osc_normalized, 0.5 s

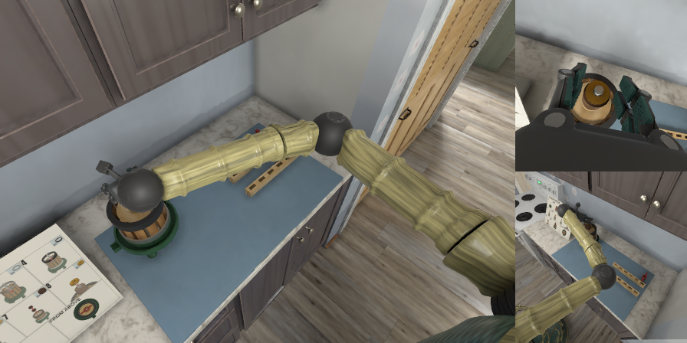R 910 87 295, 76 -3 -64, -3 -100 2, 58. Base. Camera 336 187 923, 42 -46 -78, -74 -68 0

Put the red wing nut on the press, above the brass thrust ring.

[-0.146, -0.294, 0.097, 0.000, 0.000, 0.000, 0.03, 0.000, 0.000, 0.000]
